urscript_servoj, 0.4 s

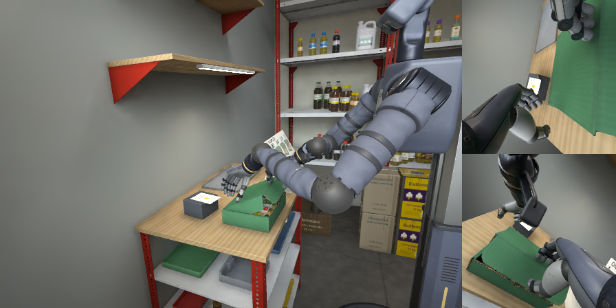R joints 42 11 -79 110 -9 -99 80, 469 40 156, 26 -2 -96, 96 -5 26, 44, tips 15 17 124, 21 77 125, 4 77 125, -13 77 122, -28 79 109. L joints 38 34 -48 98 27 -62 -4, 606 172 139, 28 30 -91, -73 69 0, 44, tips 15 -17 125, 21 -76 125, 4 -76 126, -12 -77 122, -27 -79 109. Torso joints 842. Base. Camera 247 995 536, 39 -89 -25, -92 -39 -5
servoj([0.7299, 0.2003, -1.3823, 1.9132, -0.1521, -1.7255, 1.3971]) # right
rq_move(137) # right
set_thumb([0.015, 0.017, 0.124]) # right
set_index([0.021, 0.077, 0.125]) # right
set_middle([0.004, 0.077, 0.125]) # right
set_ring([-0.013, 0.077, 0.122]) # right
set_little([-0.028, 0.079, 0.109]) # right
servoj([0.6559, 0.5957, -0.8440, 1.7046, 0.4698, -1.0813, -0.0650]) # left
rq_move(138) # left
set_thumb([0.015, -0.017, 0.125]) # left
set_index([0.021, -0.076, 0.125]) # left
set_middle([0.004, -0.076, 0.126]) # left
set_ring([-0.012, -0.077, 0.122]) # left
set_little([-0.027, -0.079, 0.109]) # left
set_torso([0.842])
set_base([0.000, 0.000, 0.0000])

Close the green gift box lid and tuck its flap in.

servoj([0.7295, 0.1986, -1.3842, 1.9138, -0.1545, -1.7273, 1.3972]) # right
rq_move(138) # right
set_ring([-0.013, 0.076, 0.122]) # right
servoj([0.8217, 0.4003, -0.8806, 1.2355, 1.0430, -0.8528, -0.7545]) # left
set_index([0.021, -0.076, 0.126]) # left
set_little([-0.027, -0.078, 0.109]) # left
set_base([0.000, 0.000, 0.0003])
